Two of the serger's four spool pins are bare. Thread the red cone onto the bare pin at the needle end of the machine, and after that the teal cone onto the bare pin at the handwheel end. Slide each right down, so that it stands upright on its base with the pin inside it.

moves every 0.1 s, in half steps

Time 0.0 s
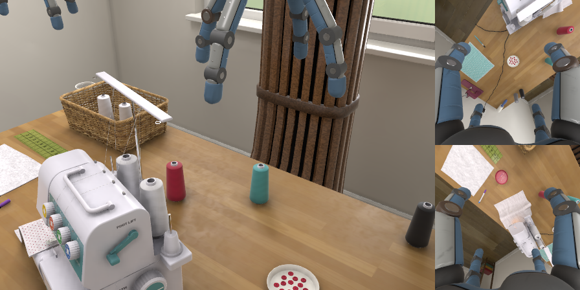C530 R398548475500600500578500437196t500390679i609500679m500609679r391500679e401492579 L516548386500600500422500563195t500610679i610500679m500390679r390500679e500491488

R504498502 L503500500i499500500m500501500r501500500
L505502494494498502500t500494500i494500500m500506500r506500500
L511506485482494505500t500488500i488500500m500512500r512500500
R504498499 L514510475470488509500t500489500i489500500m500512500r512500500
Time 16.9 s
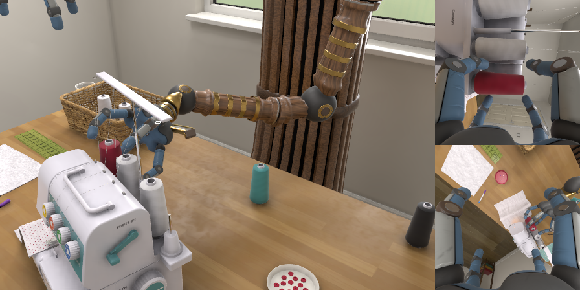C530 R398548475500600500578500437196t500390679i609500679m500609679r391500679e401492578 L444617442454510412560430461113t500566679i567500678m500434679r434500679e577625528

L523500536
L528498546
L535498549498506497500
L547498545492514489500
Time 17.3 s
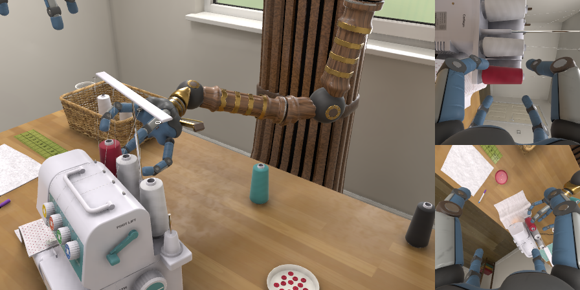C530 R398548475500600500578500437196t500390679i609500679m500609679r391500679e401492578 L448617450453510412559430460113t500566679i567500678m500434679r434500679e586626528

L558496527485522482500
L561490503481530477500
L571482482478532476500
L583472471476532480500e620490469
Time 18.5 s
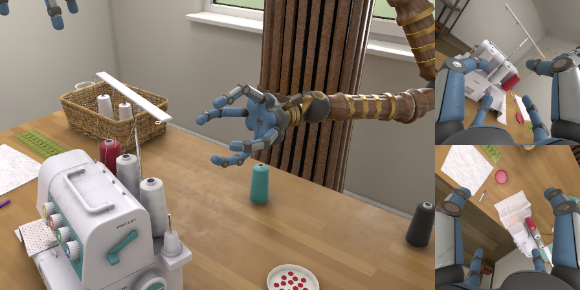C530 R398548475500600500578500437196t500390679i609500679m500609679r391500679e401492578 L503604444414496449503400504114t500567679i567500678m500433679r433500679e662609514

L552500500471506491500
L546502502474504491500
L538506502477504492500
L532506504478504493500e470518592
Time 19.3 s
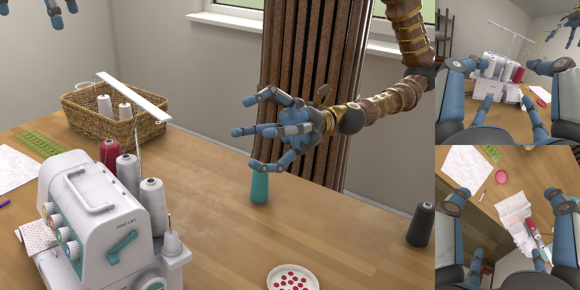C530 R398548475500600500578500437196t500390679i609500679m500609679r391500679e401492578 L521606446410490457489411545114t500567679i567500678m500433679r433500679e660609549

L550522519458506486500e477498561
L545524522457504484500e481496550
L541528523457504484500e484496540
L536528524458504486500e486496532
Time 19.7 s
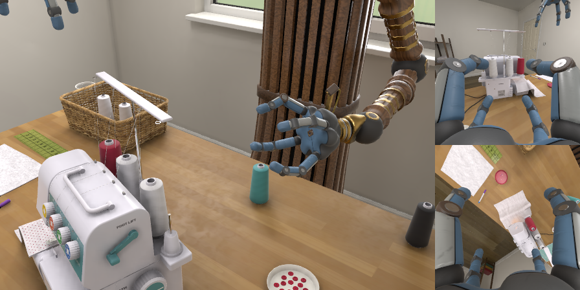C530 R398548475500600500578500437196t500390679i609500679m500609679r391500679e401492578 L531612451408488464480433572114t500567679i567500678m500433679r433500679e655608562

L534530525458504486500
L534532527457504484500
L531534530459504483500
L529536531459504483500
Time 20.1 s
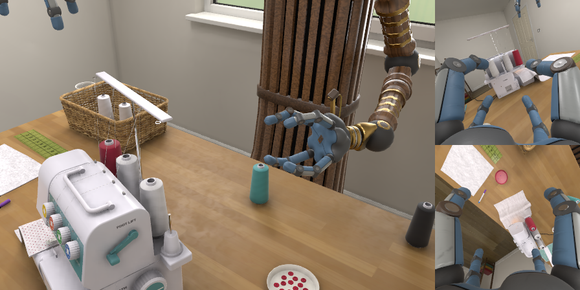C530 R398548475500600500578500437196t500390679i609500679m500609679r391500679e401492578 L537618457406488469476459588114t500567679i567500678m500433679r433500679e653607570

L526538530459504483500
L525538532459504483500e498496514
L521538534459506483500e500494514
L523540536459506483500e498494514
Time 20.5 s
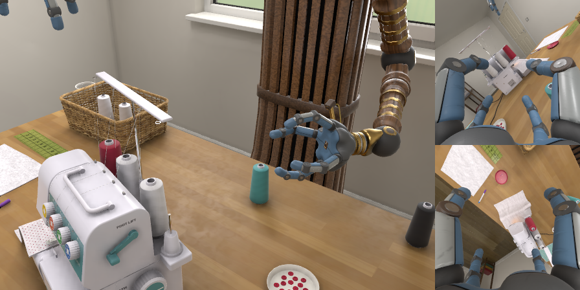C530 R398548475500600500578500437196t500390679i609500679m500609679r391500679e401492578 L543628465403493475476497597114t500567679i567500678m500433679r433500679e651605575

L520540535459504483500e496494515
L518540536459504483500e496494515
L515542538459506483500e496494515
L515544538459506483500e498492514
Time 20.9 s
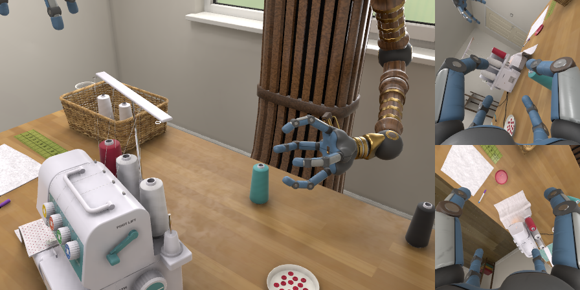C530 R398548475500600500578500437196t500390679i609500679m500609679r391500679e402492578 L547637474402499480481532593114t500567679i567500678m500433679r433500679e650603579

L515544538460506482500
L513542540461506483500
L511540536464506484500
L510534532470506485500
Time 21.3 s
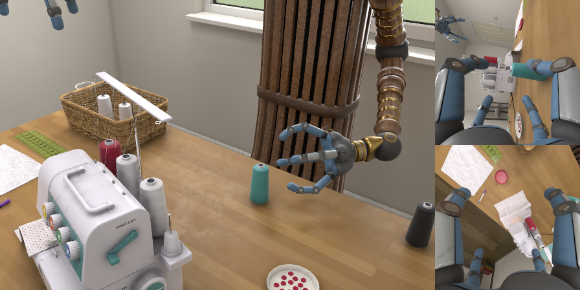C530 R398548475500600500578500437196t500390679i609500679m500609679r391500679e401492578 L549647482402506483490561579114t500567679i567500678m500433679r433500679e649601584

L507526524478504489500
L505516514485504493500
hold
L501500502
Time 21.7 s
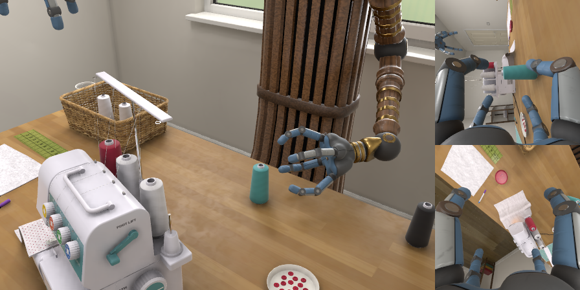C530 R398548475500600500578500437196t500390679i609500679m500609679r391500679e401492578 L550651486402510485496570571114t500567679i567500678m500433679r433500679e649600586

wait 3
L503500500
hold
L500500500
hold
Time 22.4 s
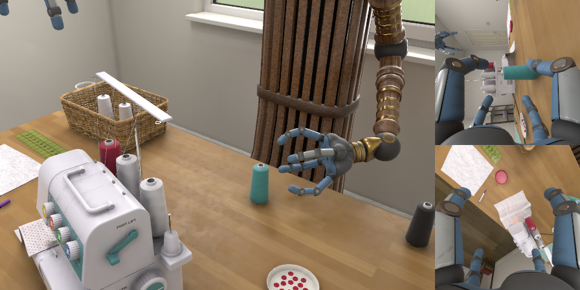C530 R398548475500600500578500437196t500390679i609500679m500609679r391500679e401492578 L550652486402510485496570571114t500567679i567500678m500433679r433500679e649600586

hold
hold
L485508493t500495500i495500500m500505500r505500500
L468518486
L458522486t500495500i495500500m500505500r505500500
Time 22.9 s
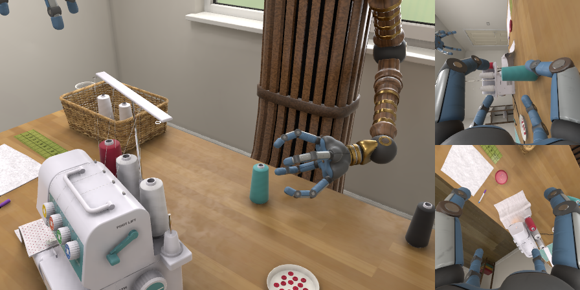C530 R398548475500600500578500437196t500390679i609500679m500609679r391500679e401492578 L546654484402510485496570571107t500563679i564500679m500437679r437500679e647602583

L456522487499498498500t500495500i495500500m500505500r505500500
L458518488t500495500i495500500m500505500r505500500
L461514493t500495500i495500500m500505500r505500500
L463512496t500495500i495500500m500505500r505500500e494516477
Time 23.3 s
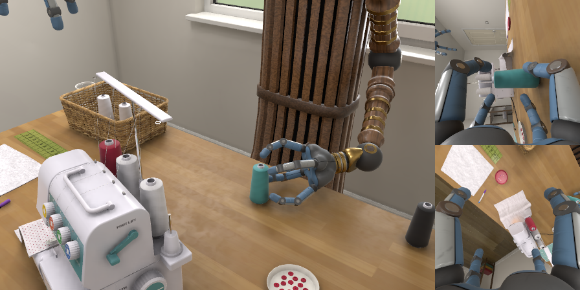C530 R398548475500600500578500437196t500390679i609500679m500609679r391500679e401492578 L536658481402510484496571571096t500557679i558500679m500442679r442500679e642607579

L469510495t500495500i495500500m500505500r505500500e495514479
L483506497t500495500i495500500m500505500r505500500
Lt500495500i495500500m500505500r505500500
Lt500495500i496500500m500505500r505500500
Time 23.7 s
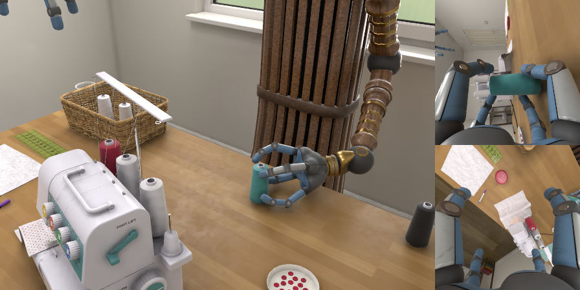C530 R398548475500600500578500437196t500390679i609500679m500609679r391500679e401492578 L531660481402510484496571571083t500551679i552500679m500448679r448500679e642609577

Lt500495500i496500500m500505500r505500500
Lt500495500i496500500m500505500r505500500
Lt500495500i496500500m500505500r501500500
Lt500501500i496500500m500505500
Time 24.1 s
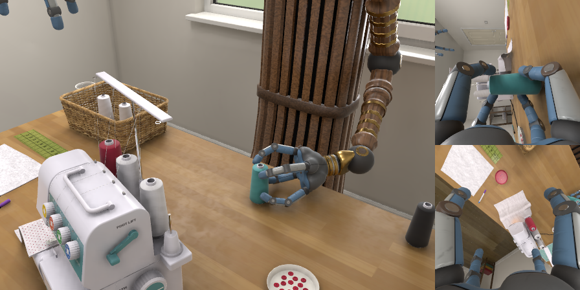C530 R398548475500600500578500437196t500390679i609500679m500609679r391500679e402492578 L531660481402511484496571571072t500546679i548500679m500454679r451499679e642609577

Li496500501m500505500
Li496500501m500501500
Li495500500m500499500
Li494500500
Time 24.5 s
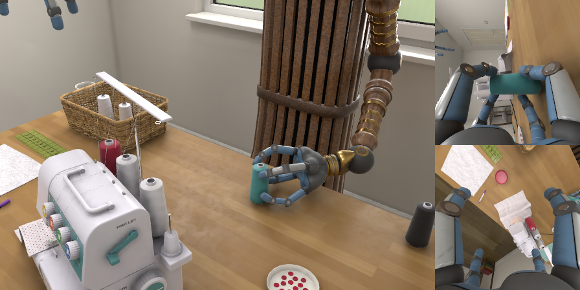C530 R398548475500600500578500437196t500390679i609500679m500609679r391500679e401492578 L531659481402511484496571571072t500548679i543500679m500456679r451500679e642609577

Li494500500
Lt500498500i497500499m500503499r503500499
Lt500495499i493500497m500508498r508500498
Lt500492497i489500495m501513496r512500496
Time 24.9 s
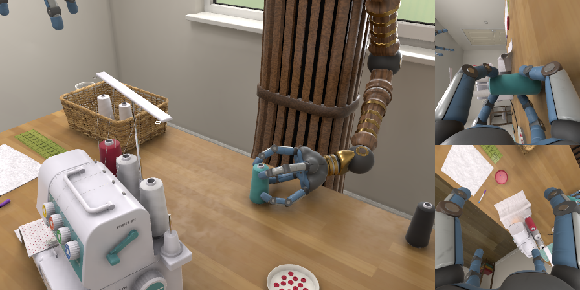C530 R398548475500600500578500437196t500390679i609500679m500609679r391500679e401492578 L531659481402511484496571571070t500546679i540501679m499457679r452499679e642609577

Lt500492497i488499495m501513496r512501496
L502498499r510502497
L499486496501498502500
L498468490501496502500
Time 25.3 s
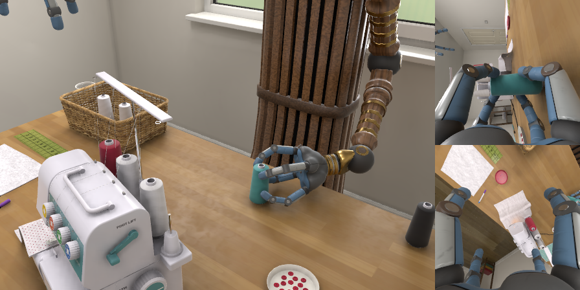C530 R398548475500600500578500437196t500390679i609500679m500609679r391500679e401492578 L531658480402510484496570571066t500545678i538502678m498459678r455498678e642608577

L490452472500488500500i491497497m503510497r509503498
L483440455500478500500
L475434437500474500500
L470434423500474500500
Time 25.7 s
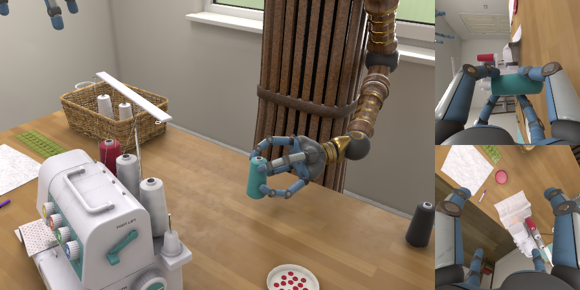C530 R398548475500600500578500437196t500390679i609500679m500609679r391500679e401492578 L527646470405511470486570570065t500545678i538502678m498460678r455499678e640608579

L466436414498476501500i492495497m504509496r509504497
L466440409498480501500
L467442408501486502500
L466444407501492502500
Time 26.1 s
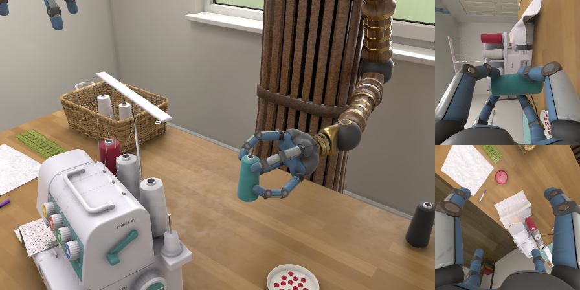C530 R398548475500600500578500437196t500390679i609500679m500609679r391500679e401492578 L520633449410511457476570567065t500545678i538502678m498460678r455499678e633615570

L466448407
L467448404500502500500i492495497m505509497r509505497
L468450403500506500500
L470452401499510498500
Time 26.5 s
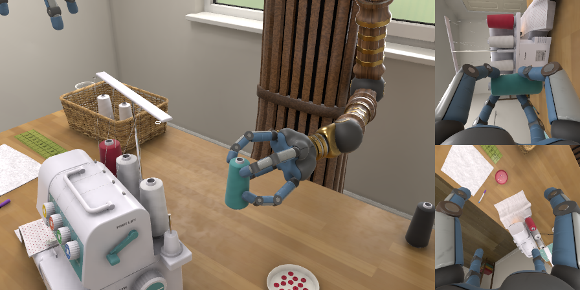C530 R398548475500600500578500437196t500390679i609500679m500609679r391500679e401492578 L513623430410510457476570567065t500545678i538502678m498460678r455499678e620624551

L470454406499516498500
L472458412500518500500
L476460417500520500500i492494497m506509497r509505497
L476462421500524500500
